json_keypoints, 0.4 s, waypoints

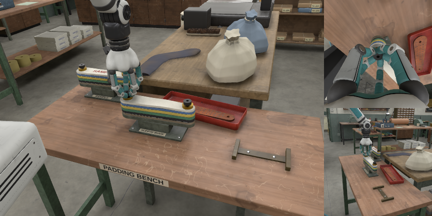R 593 -110 930, 0 0 -100, -15 -99 0, 17, tips 0 -16 145, 12 -10 144, 13 10 145, -3 17 145, -16 1 144. Base. Camera -136 -369 1333, 83 17 -53, 16 -99 -6
{"arm": {"points": [592.6, -110.5, 1050.2, 595.7, -92.0, 930.3, 590.4, -128.5, 930.2], "thumb": [0.0, -15.7, 145.3], "index": [12.2, -10.4, 144.2], "middle": [13.4, 9.9, 144.9], "ring": [-3.5, 16.5, 144.9], "little": [-16.3, 1.5, 144.4]}, "base": [0.0, 0.0, 0.000]}

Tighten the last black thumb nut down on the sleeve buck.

{"arm": {"points": [592.8, -109.6, 1051.5, 611.2, -98.1, 931.5, 575.1, -122.3, 931.6], "thumb": [1.0, 13.7, 122.9], "index": [-17.8, 13.1, 113.7], "middle": [-14.6, -17.0, 112.0], "ring": [6.1, -24.2, 111.6], "little": [23.1, -4.5, 115.0]}, "base": [0.0, -0.3, -0.001]}
